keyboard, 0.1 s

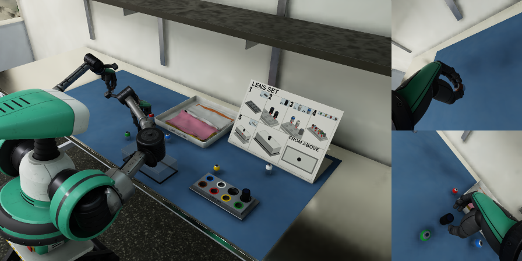R -262 825 1327, 1 100 5, 33 -5 94, 45, tips 15 17 124, 24 77 125, 6 77 126, -10 40 66, -21 40 59. L -443 787 1590, 0 100 5, -23 5 -97, 17, tips 15 -30 124, 23 -60 125, 6 -62 126, -10 -43 56, -22 -42 51. Base. Camera 906, 0 55 83, 100 0 0

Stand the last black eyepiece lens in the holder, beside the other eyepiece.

R> f2 w1 x1 L> x15
